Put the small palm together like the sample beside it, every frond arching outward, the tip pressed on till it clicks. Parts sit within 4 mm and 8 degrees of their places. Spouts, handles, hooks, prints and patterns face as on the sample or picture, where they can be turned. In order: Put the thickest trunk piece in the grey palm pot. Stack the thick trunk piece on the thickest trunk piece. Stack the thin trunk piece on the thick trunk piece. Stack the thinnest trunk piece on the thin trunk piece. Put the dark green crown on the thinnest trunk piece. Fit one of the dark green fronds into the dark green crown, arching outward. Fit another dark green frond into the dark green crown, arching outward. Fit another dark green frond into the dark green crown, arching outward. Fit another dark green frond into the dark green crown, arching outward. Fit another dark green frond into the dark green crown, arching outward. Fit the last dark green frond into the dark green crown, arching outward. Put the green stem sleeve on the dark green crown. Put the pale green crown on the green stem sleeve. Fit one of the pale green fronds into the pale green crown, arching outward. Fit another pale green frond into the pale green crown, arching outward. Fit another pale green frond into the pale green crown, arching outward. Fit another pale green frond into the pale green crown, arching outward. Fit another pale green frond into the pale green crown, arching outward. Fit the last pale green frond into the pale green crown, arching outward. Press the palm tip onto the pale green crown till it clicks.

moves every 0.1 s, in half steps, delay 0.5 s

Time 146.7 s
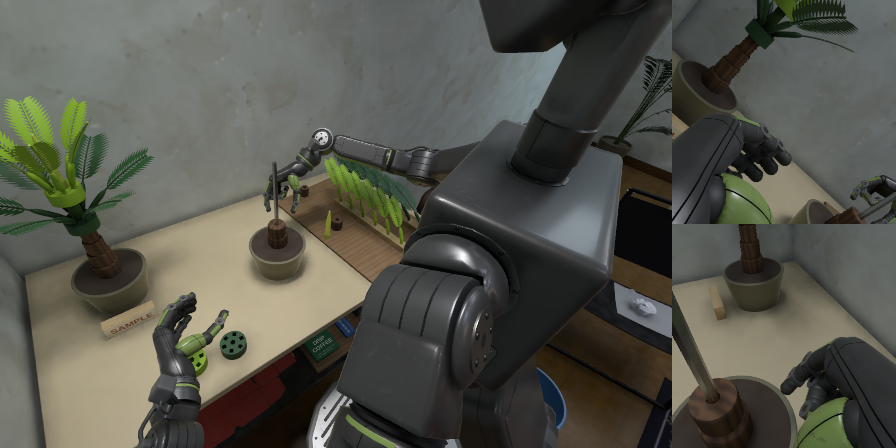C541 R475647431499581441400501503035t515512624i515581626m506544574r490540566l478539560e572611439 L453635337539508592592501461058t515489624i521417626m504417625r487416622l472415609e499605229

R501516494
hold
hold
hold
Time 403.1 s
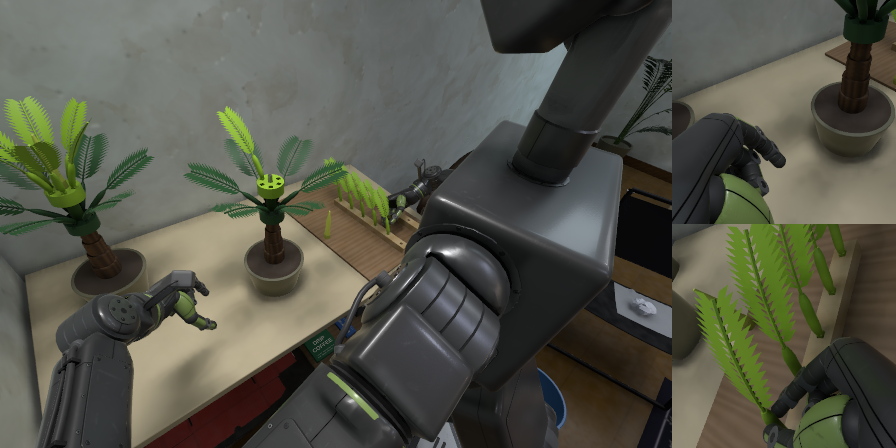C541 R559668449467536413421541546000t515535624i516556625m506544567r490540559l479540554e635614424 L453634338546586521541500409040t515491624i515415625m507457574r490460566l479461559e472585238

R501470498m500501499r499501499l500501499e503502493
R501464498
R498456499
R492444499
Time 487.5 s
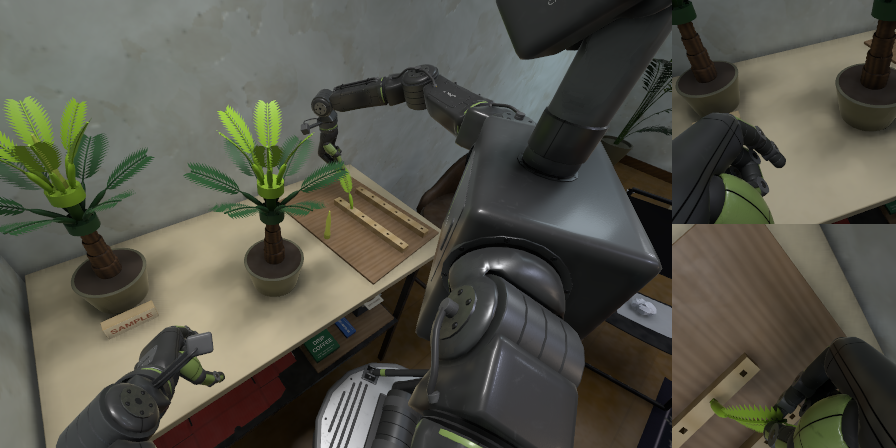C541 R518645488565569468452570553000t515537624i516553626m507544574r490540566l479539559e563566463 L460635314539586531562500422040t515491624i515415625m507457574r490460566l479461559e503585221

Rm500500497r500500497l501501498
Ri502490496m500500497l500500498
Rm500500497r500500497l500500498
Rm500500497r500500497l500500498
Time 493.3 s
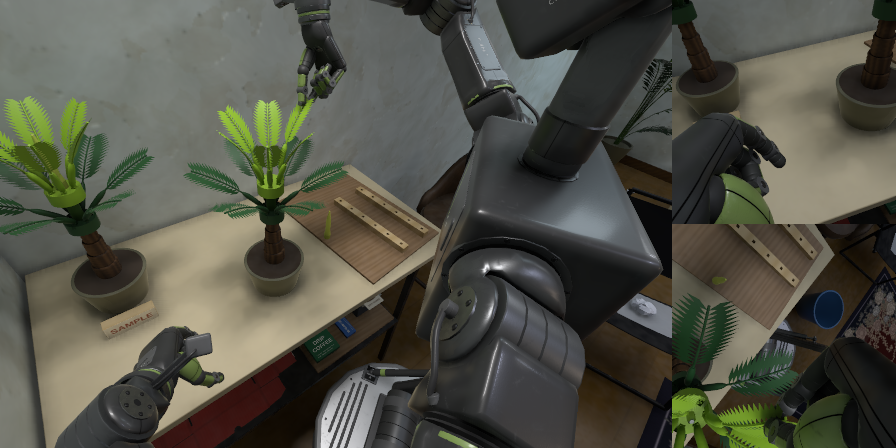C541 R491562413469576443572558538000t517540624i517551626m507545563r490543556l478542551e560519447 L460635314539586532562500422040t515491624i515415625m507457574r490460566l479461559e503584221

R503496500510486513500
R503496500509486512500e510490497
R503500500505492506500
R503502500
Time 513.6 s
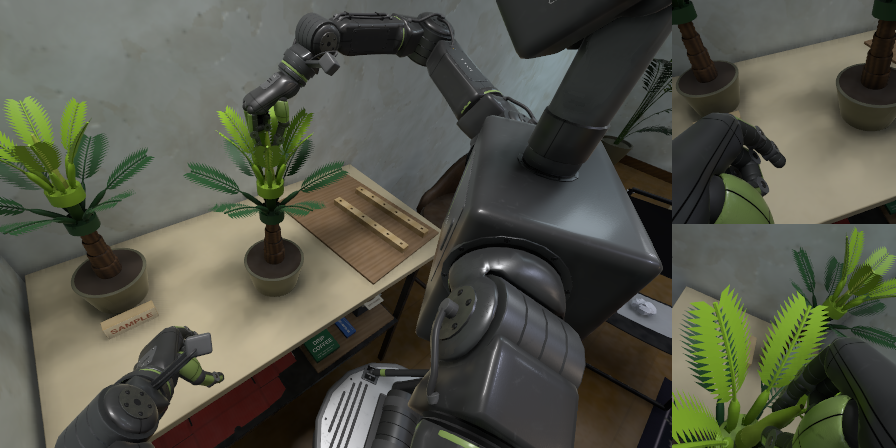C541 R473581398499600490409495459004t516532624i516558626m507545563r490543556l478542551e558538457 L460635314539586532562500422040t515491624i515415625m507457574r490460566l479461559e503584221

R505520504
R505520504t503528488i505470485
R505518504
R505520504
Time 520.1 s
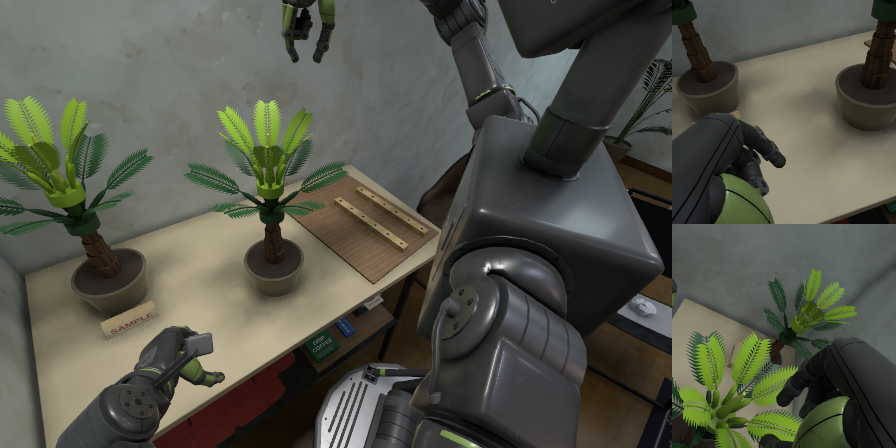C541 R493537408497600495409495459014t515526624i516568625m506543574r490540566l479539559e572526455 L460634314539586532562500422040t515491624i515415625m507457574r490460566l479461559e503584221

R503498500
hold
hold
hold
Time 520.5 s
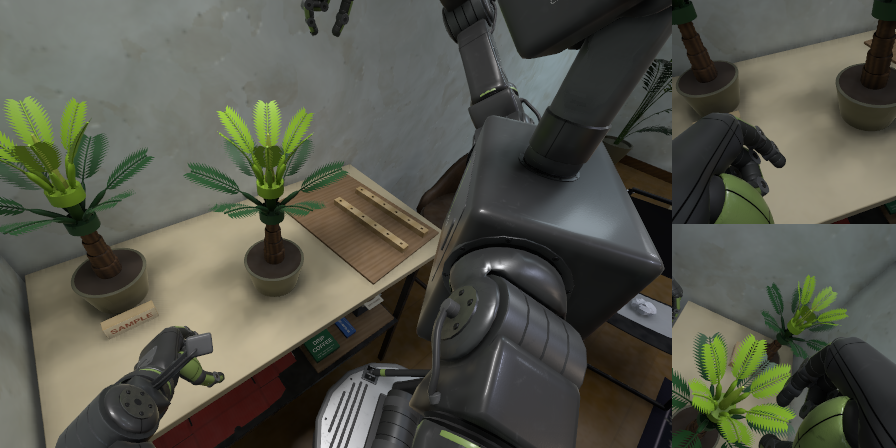C541 R499528410498600494409496459014t515526624i516568625m506543574r490540566l479539559e575524455 L460635314539586532562500422040t515491624i515415625m507457574r490460566l479461559e503585221

R503500500
hold
R503500500
hold
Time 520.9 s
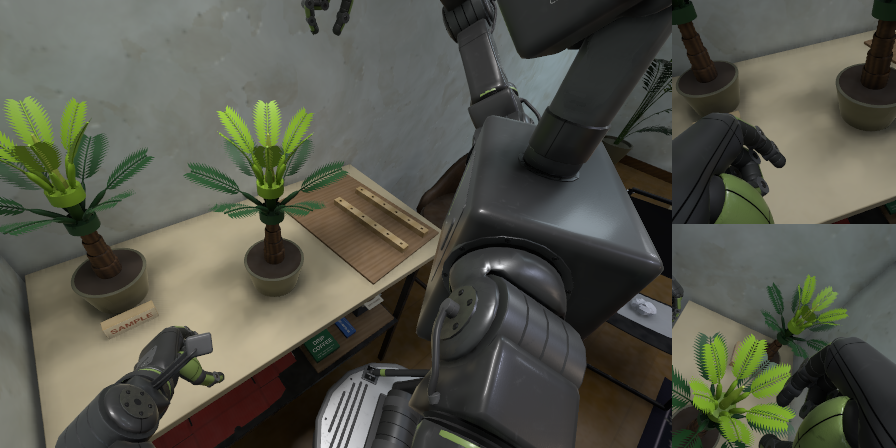C541 R499528410498600495409496459014t515526624i516568625m506543574r490540566l479539559e575524455 L460635314539586532562500422040t515491624i515415625m507457574r490460566l479461559e503585221

R503498500
hold
hold
hold
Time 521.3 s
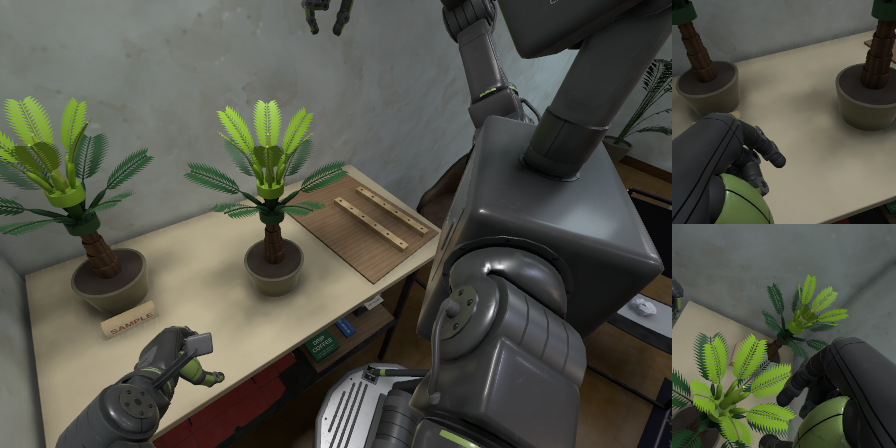C541 R499528410498600495409496459014t515526624i516568625m506543574r490540566l479539559e575524455 L460635314539586532562500422040t515491624i515415625m507457574r490460566l479461559e503585221

done
